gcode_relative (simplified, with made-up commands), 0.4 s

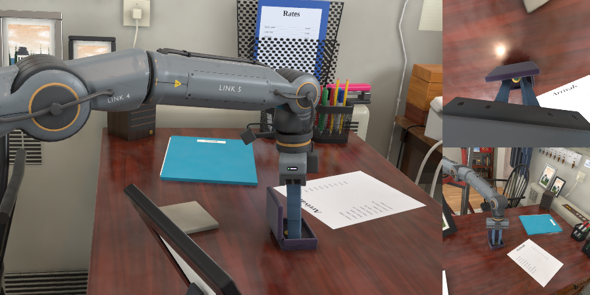R 483 761 793, 11 5 -99, -44 90 0, 25. Camera 874 -100 1300, -52 78 -35, 82 57 7

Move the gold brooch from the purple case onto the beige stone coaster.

G91 G1 X-1.5 Y-1.9 Z16.1 A0.0 B0.0 C0.0 S22.9
